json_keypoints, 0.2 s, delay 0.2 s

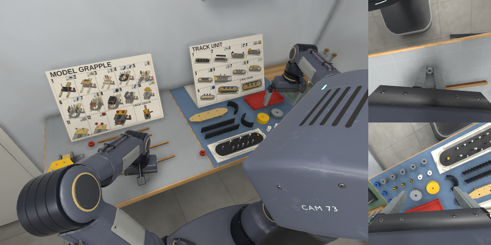R 410 -454 161, 0 0 -100, 34 94 0, 110. L 365 167 13, 0 0 -100, 26 96 0, 15. Base. Camera -43 204 749, 61 -29 -73, -39 -92 4
{"right": {"points": [410.0, -454.2, 281.4, 387.9, -514.9, 161.2, 432.5, -392.8, 161.6]}, "left": {"points": [365.0, 166.9, 132.8, 369.5, 184.1, 12.8, 360.3, 150.2, 12.8]}, "base": [0.0, 0.0, 0.000]}

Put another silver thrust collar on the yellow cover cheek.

{"right": {"points": [409.9, -454.4, 281.5, 387.9, -515.0, 161.2, 432.4, -392.8, 161.7]}, "left": {"points": [365.4, 168.8, 140.3, 368.1, 178.6, 20.3, 362.9, 159.3, 20.3]}, "base": [-0.1, -0.2, 0.000]}
